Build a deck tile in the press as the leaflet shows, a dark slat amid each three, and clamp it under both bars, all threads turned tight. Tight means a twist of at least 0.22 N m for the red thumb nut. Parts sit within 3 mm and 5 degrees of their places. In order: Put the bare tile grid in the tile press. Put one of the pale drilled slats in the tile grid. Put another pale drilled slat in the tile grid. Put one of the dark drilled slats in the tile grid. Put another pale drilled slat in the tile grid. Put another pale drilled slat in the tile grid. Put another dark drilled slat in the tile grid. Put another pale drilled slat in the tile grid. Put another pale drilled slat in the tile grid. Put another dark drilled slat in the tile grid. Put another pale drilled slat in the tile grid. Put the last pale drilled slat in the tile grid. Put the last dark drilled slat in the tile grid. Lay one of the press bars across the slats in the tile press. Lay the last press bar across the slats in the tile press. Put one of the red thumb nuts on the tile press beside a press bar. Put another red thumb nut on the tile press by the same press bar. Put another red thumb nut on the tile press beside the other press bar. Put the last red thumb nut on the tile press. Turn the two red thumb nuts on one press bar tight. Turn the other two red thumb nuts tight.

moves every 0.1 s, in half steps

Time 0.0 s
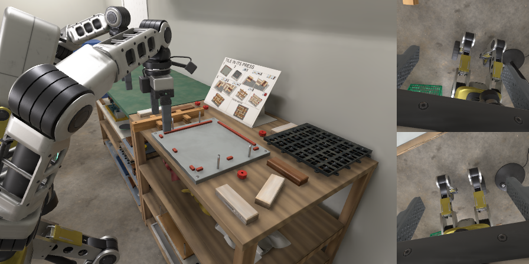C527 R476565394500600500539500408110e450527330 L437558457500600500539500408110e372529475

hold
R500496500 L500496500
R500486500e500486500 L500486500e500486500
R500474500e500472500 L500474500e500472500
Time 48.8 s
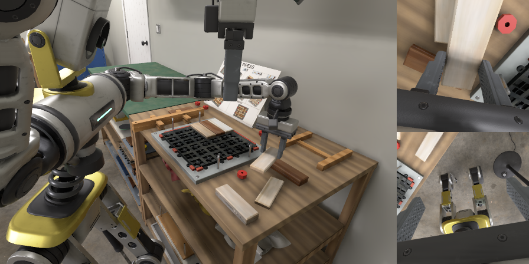C527 R514526348500600500490500401110e460489303 L560599413501600500425500566045e506560459

L468500625501528502500
L467502623501528502500
L468504621501526502500
L471520609500522500500
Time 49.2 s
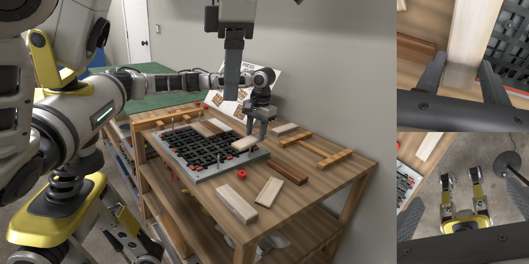C527 R514526348500600500490500401110e460489303 L553600440500600500440500580045e495560479

L476540591500518500500
L486552555501512502500
L496550520
L501532502
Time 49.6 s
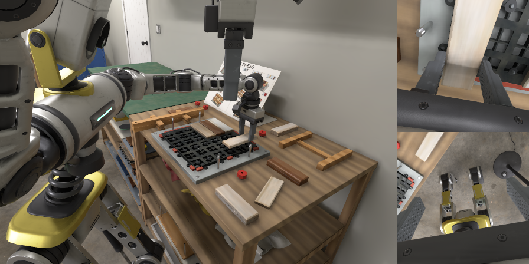C527 R514526348500600500490500401110e460489303 L549609453500600500447500585045e487563487

hold
hold
hold
L499512498499500498500
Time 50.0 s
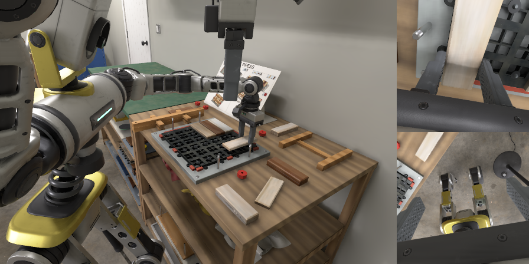C527 R514526348500600500490500401110e460489303 L550611453500600500447500585045e487564487

L499522498
L498522501
L500516500
L500510500
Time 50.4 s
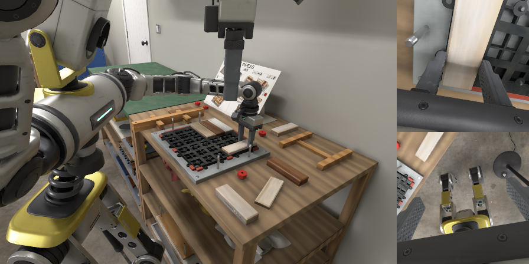C527 R514526348500600500490500401110e460489303 L549615452500600500447500585045e486565487

L500506500500500500510
L500504500500500500509
hold
hold
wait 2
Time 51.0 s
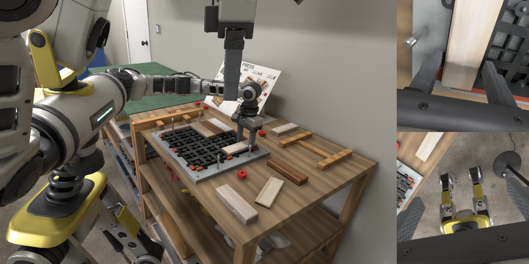C527 R514526348500600500490500401110e460489303 L549616453500600500447500585054e486566487

L508472506501500497500
L522448518504500492510
L552448547511500480500
L581464573520500469500
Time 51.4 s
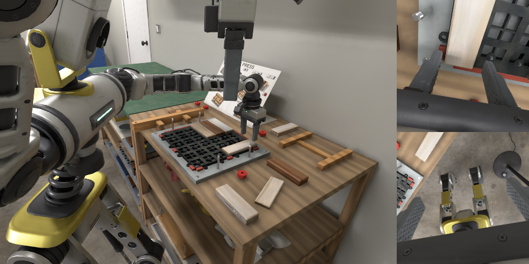C527 R514526348500600500490500401110e460489303 L553609455505600502447501585054e487563487

L600478586522500464500e507484496
L606490591524500461500e510490493
L607494595525498459500e512496490
L606498593527500458500e514504485
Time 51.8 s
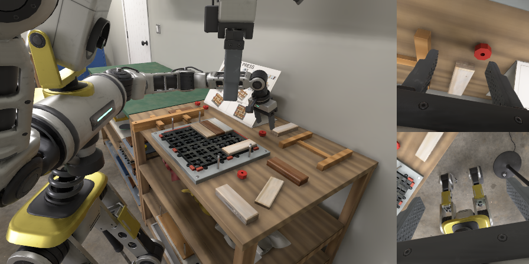C527 R514526348500600500490500401110e460489303 L577605477534592521447501585064e489561485

L603504588525500461500
L592516580523500466500
L563530556515500474500
L532540530510500484500
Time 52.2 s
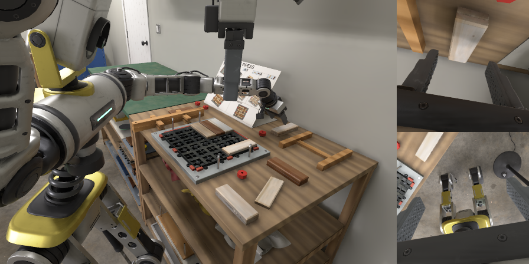C527 R514526348500600500490500401110e460489303 L596608493555577534447500585064e494564480

L512528513
L505510503
hold
hold
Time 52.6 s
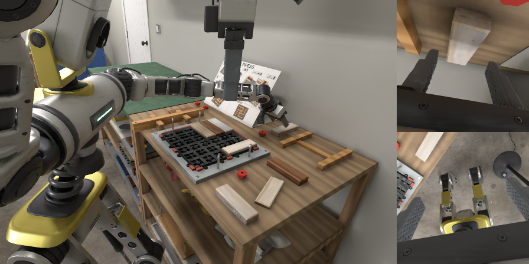C527 R514526348500600500490500401110e460489303 L597611495557574536447500585064e494565478

L502528499500502500500
L502552499
L502556499500502500500
L502544499
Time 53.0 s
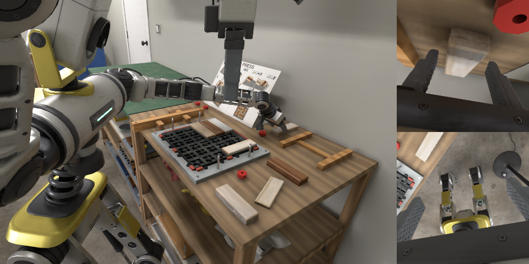C527 R514526348500600500490500401110e460489303 L598620495557574535448500585064e495569476

L499526498
hold
L500500500
L500500500500500500468
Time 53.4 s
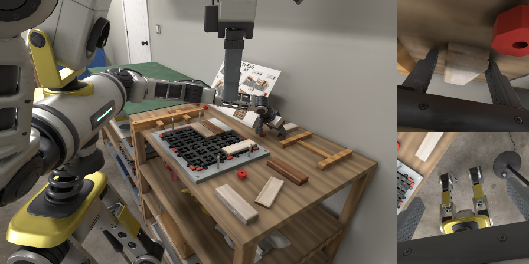C527 R514526348500600500490500401110e460489303 L598623495557574535448500585064e495570475

hold
L500500500
hold
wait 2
L500488500
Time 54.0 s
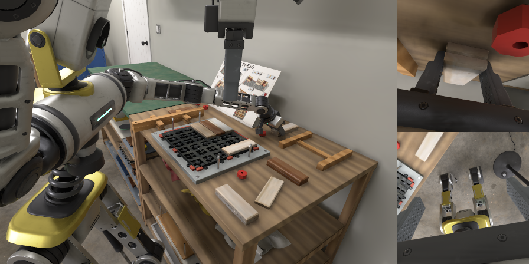C527 R514526348500600500490500401110e460489303 L598623494557574535448500585046e495570475

L500472500
L496454495500496500500
L489444491500488500500
L479454479500478500500
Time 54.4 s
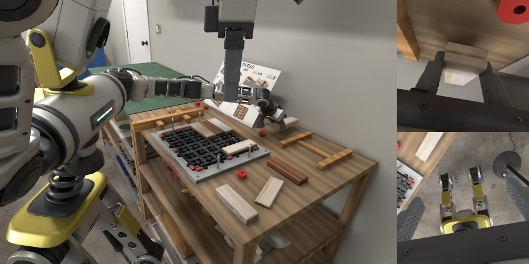C527 R514526348500600500490500401110e460489303 L596613493555574538443500582046e494567478

L471470473500470500500
L466488471500466500500
L465496469500464500500
L465498467502464499500
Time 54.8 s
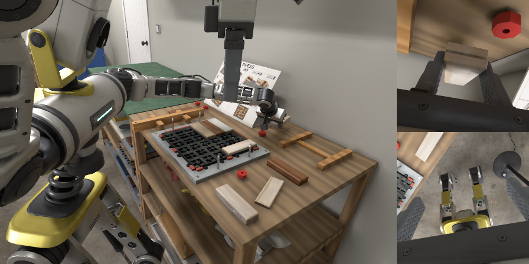C527 R514526348500600500490500401110e460489303 L589611486543574551424500564046e495566477

L465498467502464499500
L465500467500464500500
L463500468500464500500
L463500468500466500500
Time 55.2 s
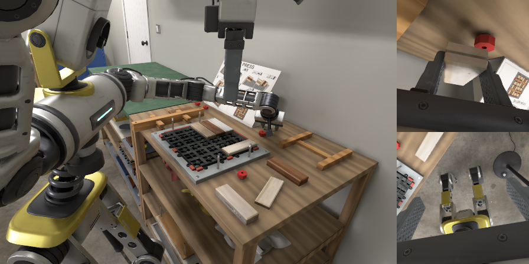C527 R514526348500600500490500401110e460489303 L581610479528574561409500541046e498567473

L464500471500466500500
L462500480500464500500
L462500487500464500500e511496482
L461500497500466500500
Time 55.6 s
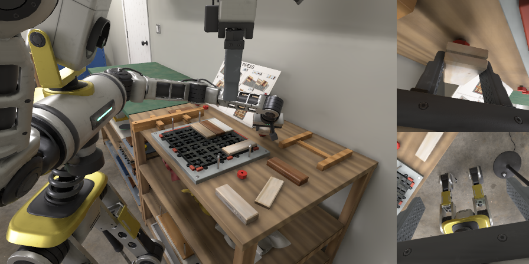C527 R514526348500600500490500401110e460489303 L572610475511574566401501516046e500568468

L463500509500466500500
L461502529501464502500
L462500545501464502500
L460500567500464500500
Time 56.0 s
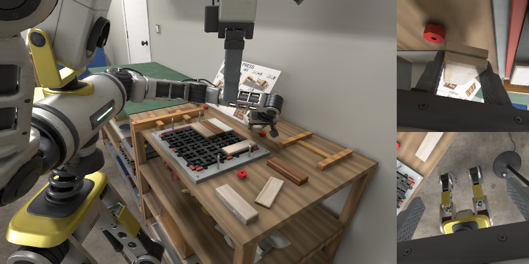C527 R514526348500600500490500401110e460489303 L564611483493574567401500489046e500568469

L459500584500466500500
L459500590500466500500
L459500590500466500500
L462508587500466500500
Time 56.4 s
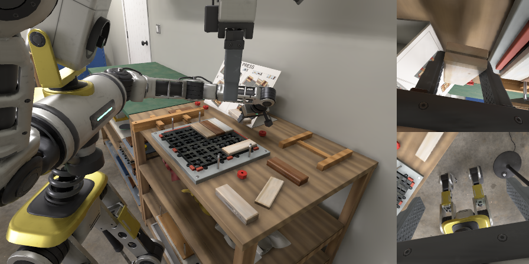C527 R514526348500600500490500401110e460489303 L555611502476575562407500463046e497567474

L466520578500470500500
L478538551502482499500
L490552522502492499500
L499548504
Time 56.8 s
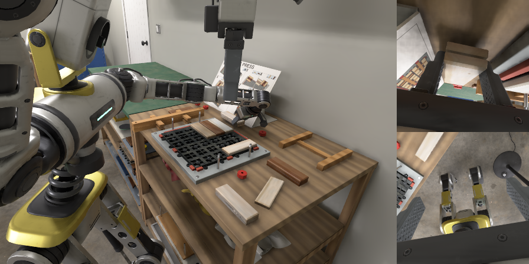C527 R514526348500600500490500401110e460489303 L551620512468574559412500452046e497569473

L500532500500500500514
L500516500
hold
hold
hold
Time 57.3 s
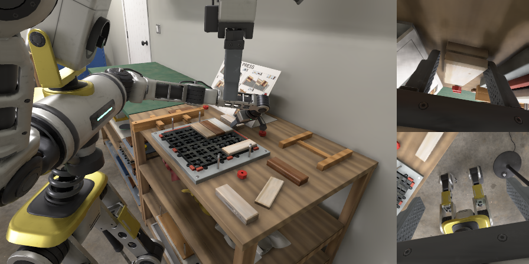C527 R514526348500600500490500401110e460489303 L551623512468574559412500452060e497571472

hold
L500476500497500499500
L497454505492500496504
L489442518480500489500
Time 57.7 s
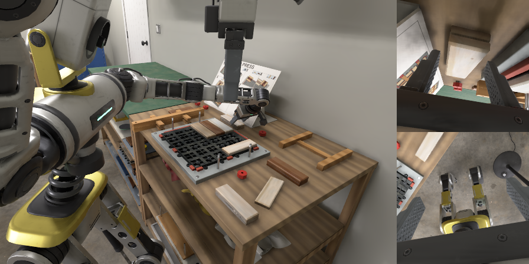C527 R514526348500600500490500401110e460489303 L550617512470578555412500452060e496569475

L481444533465500482500
L475460541452500475500
L476478543447500472500
L477492541449500472500
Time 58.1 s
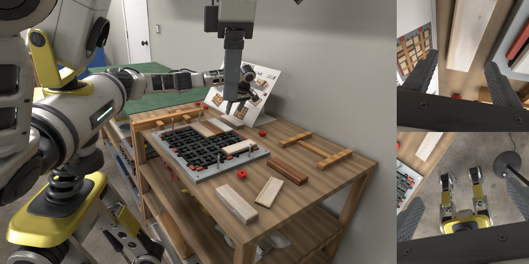C527 R514526348500600500490500401110e460489303 L545609521487596524412500452064e484564489

L480498538454498474500
L486500529464498480500
L489502520475500487500
L495502510487500493500
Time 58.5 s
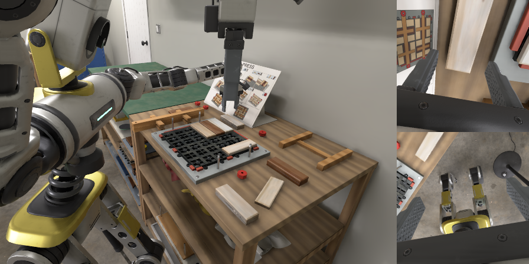C527 R514526348500600500490500401110e460489303 L542609527500600500413500451064e478562494

L499500503
hold
hold
L500526500500500500496
L499548498
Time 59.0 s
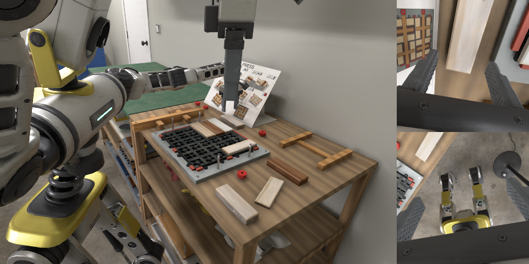C527 R514526348500600500490500401110e460488303 L542611527500600500413500451064e478563494

L499552498501500502500
L500542500
L500524500
hold
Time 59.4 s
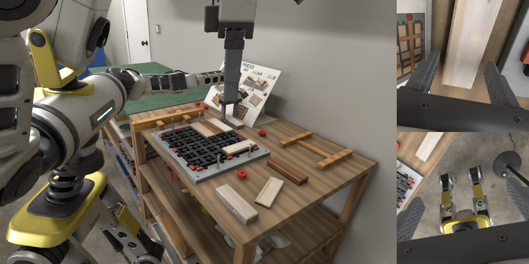C527 R514526348500600500490500401110e460489303 L542620527499600500413500451060e478566493

hold
L500500500502500499476
hold
L498500501500500500500
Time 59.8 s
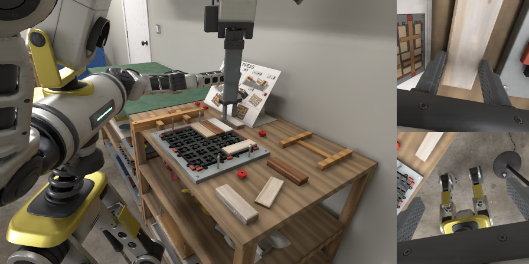C527 R514526348500600500490500401110e460489303 L542620527500600501413500451045e478566494

Le499492504
hold
hold
hold
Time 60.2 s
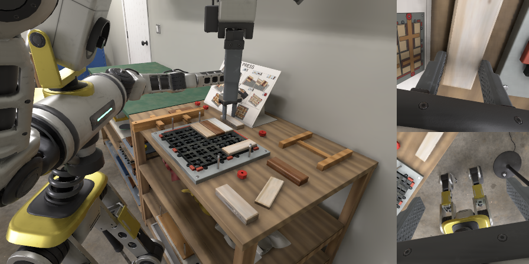C527 R514526348500600500490500401110e460489303 L542620527500600501413500451045e477565494

L501474496500498500500
L498446486500490500500
L489434459500470500500
L479442433500450500500
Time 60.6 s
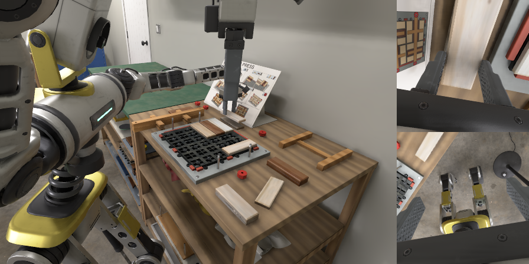C527 R514526348500600500490500401110e460489303 L541611522500600501418500442045e474563497

L474462418500438500500
L473482412498432501500
L472496410498430501500
L472500410497430499500
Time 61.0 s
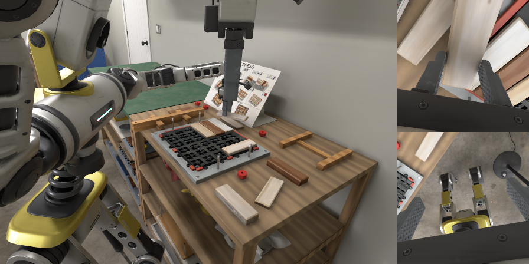C527 R514526348500600500490500401110e460489303 L535605504500600502455501411045e464562502

L473502408497432499500
L473502408498432501500
L474502410498430501500
L474502410498430501500
